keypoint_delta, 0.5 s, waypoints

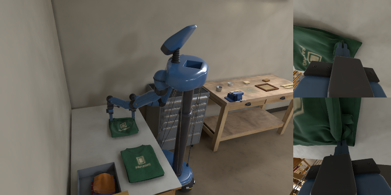R -109 1168 1700, 4 95 -30, -24 30 92, 3. L -341 1168 1649, 4 97 -24, -24 24 94, 4. Base. Camera 1206, 1 48 88, 100 -3 0

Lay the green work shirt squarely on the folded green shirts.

R500500500508491471493509528 L499500500494508527508494472 B500500500
